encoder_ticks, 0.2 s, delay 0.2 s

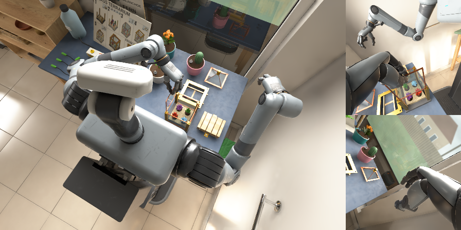R joints 8 25 17 127 43 -86 -26, 543 -341 1174, 33 -8 -94, 80 54 24, 51, tips 17 13 123, 27 80 124, 6 80 124, -13 40 66. L joints 25 49 -28 133 97 -78 -15, 353 32 1134, -33 -14 -93, -4 99 -14, 0, tips 16 -40 123, 24 -54 125, 6 -53 124, -14 -43 56. Torso joints 817. Base. Camera -15 -147 1924, 31 14 -94, 47 -88 3
2136,2330,2237,3497,2538,1072,1747,51,17,13,123,27,80,124,6,80,124,-13,40,66,2335,2606,1731,3562,3155,1155,1872,0,16,-40,123,24,-54,125,6,-53,124,-14,-43,56,817,0,0,2048

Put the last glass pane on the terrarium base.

2136,2330,2238,3497,2538,1072,1747,51,17,13,123,26,80,124,6,80,124,-13,40,66,2328,2605,1722,3557,3145,1161,1861,0,20,-66,110,23,-38,118,6,-41,117,-13,-43,56,817,0,0,2048
